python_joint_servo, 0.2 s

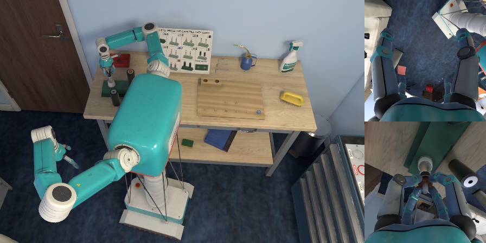R joints 49 81 -55 104 87 -81 -57, 423 -428 174, 0 1 -100, -1 100 1, 22, tips 0 -17 123, 18 0 123, 0 18 123, -18 0 123. L joints 149 91 -128 133 -57 81 -35, 291 308 392, 0 1 -100, 1 -100 -1, 126, tips 0 73 123, 73 0 123, 0 -73 123, -73 0 123. Torso joints 596. Base. Camera -327 734 1552, 12 -55 -83, -97 -26 3
right.servo_j([0.863, 1.406, -0.963, 1.808, 1.525, -1.419, -0.986])
right.gripper.move(0.022)
right.move_thumb(0.000, -0.017, 0.123)
right.move_index(0.018, 0.000, 0.123)
right.move_middle(0.000, 0.018, 0.123)
right.move_ring(-0.018, 0.000, 0.123)
left.servo_j([2.603, 1.582, -2.233, 2.318, -0.988, 1.406, -0.608])
left.gripper.move(0.126)
left.move_thumb(0.000, 0.073, 0.123)
left.move_index(0.073, 0.000, 0.123)
left.move_middle(0.000, -0.073, 0.123)
left.move_ring(-0.073, 0.000, 0.123)
torso.move(0.596)
base.move(0.000, 0.000, 0.000)

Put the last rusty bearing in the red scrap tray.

right.servo_j([0.886, 1.424, -0.946, 1.819, 1.551, -1.451, -0.986])
right.gripper.move(0.007)
right.move_thumb(0.000, -0.015, 0.122)
right.move_index(0.014, 0.000, 0.122)
right.move_middle(0.000, 0.014, 0.121)
right.move_ring(-0.014, 0.000, 0.122)
left.servo_j([2.603, 1.583, -2.233, 2.319, -0.988, 1.406, -0.608])
